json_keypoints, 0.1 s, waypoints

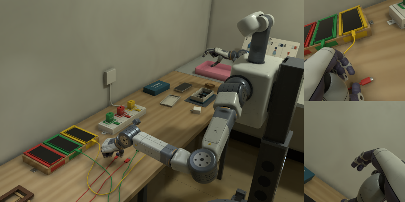R 458 -521 221, 70 11 -70, 70 10 71, 69, tips 15 5 124, 23 88 126, 6 89 125, -10 40 66, -22 40 59. L 488 457 27, 8 -30 -95, -99 -16 -4, 8, tips 17 -30 107, 18 -63 108, 7 -43 74, -10 -40 66, -21 -39 60. Base. Camera -246 1421 894, 45 -78 -44, -85 -52 5
{"right": {"points": [373.8, -533.8, 305.8, 427.3, -525.3, 189.8, 489.0, -516.2, 253.0], "thumb": [14.6, 4.8, 124.1], "index": [23.3, 88.5, 125.7], "middle": [6.2, 88.6, 125.3], "ring": [-9.8, 40.0, 65.8], "little": [-21.5, 39.5, 59.4]}, "left": {"points": [477.7, 493.6, 140.7, 474.0, 455.3, 26.2, 501.6, 459.7, 27.2], "thumb": [17.5, -30.3, 106.8], "index": [17.9, -63.1, 107.6], "middle": [6.6, -43.4, 73.9], "ring": [-9.7, -40.2, 65.9], "little": [-20.9, -39.2, 60.0]}, "base": [0.0, 0.0, 0.000]}

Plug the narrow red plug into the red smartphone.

{"right": {"points": [374.4, -533.5, 304.9, 427.9, -525.0, 189.1, 489.5, -515.9, 252.0], "thumb": [14.0, 5.4, 123.7], "middle": [6.2, 89.2, 125.4], "ring": [-9.8, 39.9, 65.7], "little": [-21.4, 39.5, 59.5]}, "left": {"points": [479.8, 478.7, 108.6, 476.2, 440.1, -5.8, 503.9, 444.5, -4.8], "thumb": [17.6, -29.5, 106.6], "index": [17.9, -63.8, 107.7], "middle": [6.6, -43.4, 74.0], "ring": [-9.8, -40.4, 65.9], "little": [-20.6, -39.1, 60.0]}, "base": [-0.1, 0.4, -0.001]}
